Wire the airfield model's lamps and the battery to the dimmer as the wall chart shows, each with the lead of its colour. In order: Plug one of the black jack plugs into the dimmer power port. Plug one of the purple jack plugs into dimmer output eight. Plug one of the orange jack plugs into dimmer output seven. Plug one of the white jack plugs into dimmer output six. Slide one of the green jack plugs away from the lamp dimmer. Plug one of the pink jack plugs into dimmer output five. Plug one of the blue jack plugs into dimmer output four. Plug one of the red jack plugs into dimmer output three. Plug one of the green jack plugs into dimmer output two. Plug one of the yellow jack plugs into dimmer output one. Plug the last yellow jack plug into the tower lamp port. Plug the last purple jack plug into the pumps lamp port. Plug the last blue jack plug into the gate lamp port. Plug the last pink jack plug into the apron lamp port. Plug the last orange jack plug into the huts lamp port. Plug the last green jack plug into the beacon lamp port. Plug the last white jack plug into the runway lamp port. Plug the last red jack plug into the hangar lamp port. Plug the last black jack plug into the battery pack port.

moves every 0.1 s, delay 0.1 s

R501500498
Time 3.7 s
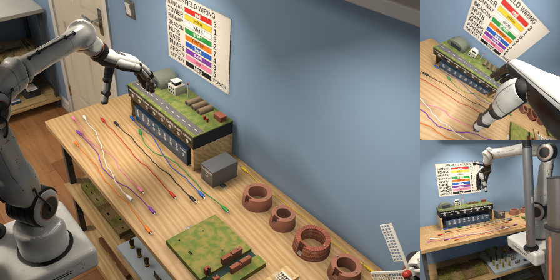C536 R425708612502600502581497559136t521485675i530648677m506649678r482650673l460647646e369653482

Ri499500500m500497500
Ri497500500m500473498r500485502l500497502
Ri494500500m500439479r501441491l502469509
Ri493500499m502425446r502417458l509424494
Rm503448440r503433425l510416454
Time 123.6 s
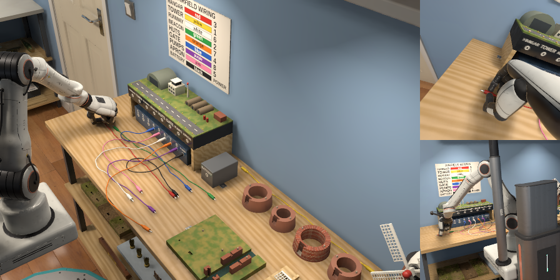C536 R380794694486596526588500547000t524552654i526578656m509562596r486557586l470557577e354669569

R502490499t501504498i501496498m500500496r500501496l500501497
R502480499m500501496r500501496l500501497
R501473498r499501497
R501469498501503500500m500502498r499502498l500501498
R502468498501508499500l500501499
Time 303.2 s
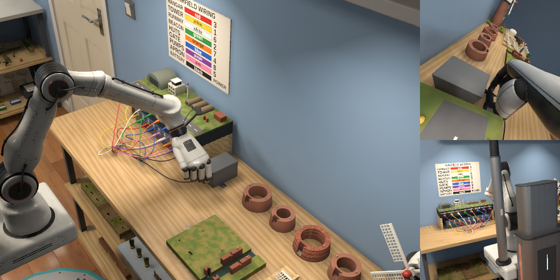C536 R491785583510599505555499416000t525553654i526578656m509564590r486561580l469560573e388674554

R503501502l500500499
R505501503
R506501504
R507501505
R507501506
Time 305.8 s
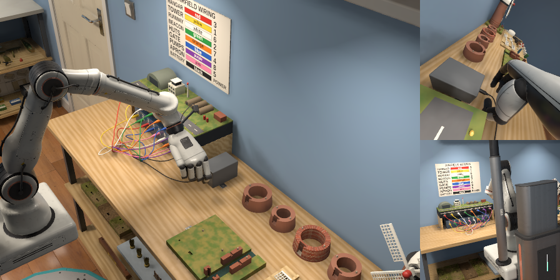C536 R489781582510599506555499416021t524537655i524597656m509562605r486557592l469556582e385672552

R480462495t500499499l500499502
R480458498
R480457500
R479459500l501500500
R475461501
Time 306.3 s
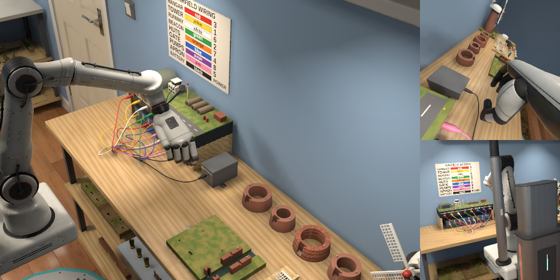C536 R476756581511599506555499416026t524534654i523599656m509562605r486557594l469555585e369665545

R470466502
R463474503
R458483502
R454493502
R453501503
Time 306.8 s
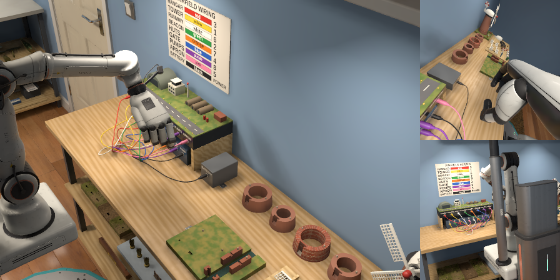C536 R456741583512599506555498416026t524534654i523599656m509562605r486557594l470556584e353662536

R453507503
R455510502
R462513501
R470513501500500503500
R478511501
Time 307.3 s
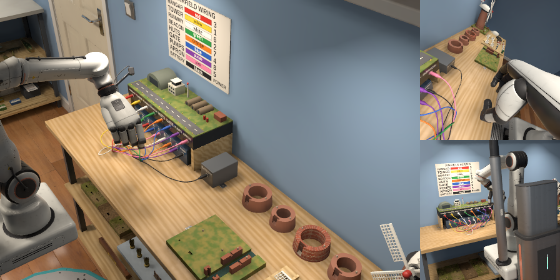C536 R432745585512599506555498416026t524534654i523599656m509562605r486557594l470556584e340662525

R486508500
R495505499
R501503499
hold
hold
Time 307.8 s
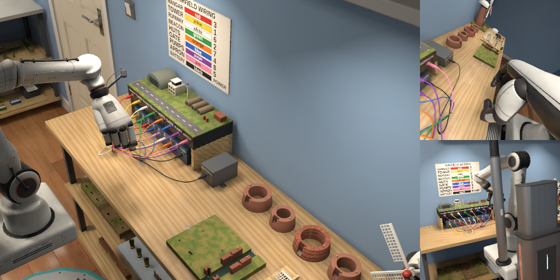C536 R426747586510599506555499416026t524534654i523599656m509562605r486557594l470556584e338663521

hold
hold
R503503499
hold
hold
R503502498
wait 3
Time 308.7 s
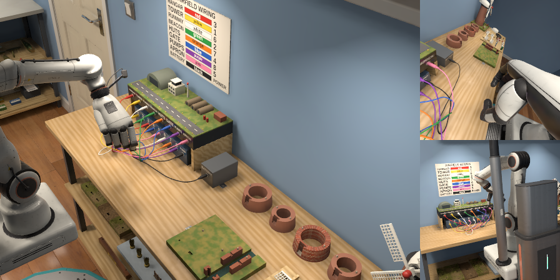C536 R426747586510599506555499416026t524534654i523599656m509562605r486557594l470556584e339662522

hold
hold
hold
hold
hold
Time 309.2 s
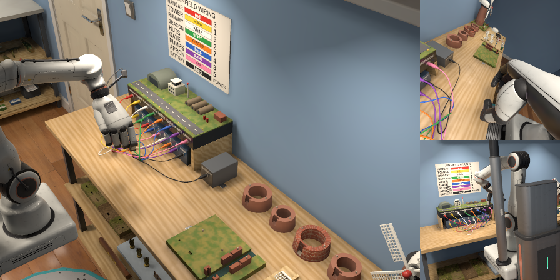C536 R426747586510599506555499416026t524534654i523599656m509562605r486557594l470556584e339662522

done
